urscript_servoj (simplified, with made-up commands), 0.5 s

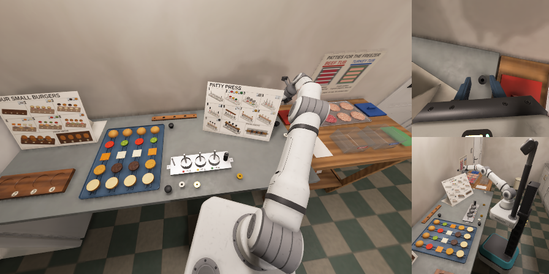R joints 12 64 42 20 59 -58, 856 -99 92, 31 24 -92, 62 -79 0, 42. Torso joints 540. Base. Head 15 52. Camera -3 169 684, 60 16 -78, 25 -97 0
servoj([0.2067, 1.1244, 0.7391, 0.3534, 1.0358, -1.0171])
rq_move(157)
set_torso([0.540])
set_base([0.000, 0.000, 0.0000])
set_head([0.2531, 0.8989])

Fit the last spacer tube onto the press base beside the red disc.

servoj([0.2116, 1.1646, 0.7456, 0.3641, 0.9938, -1.0407])
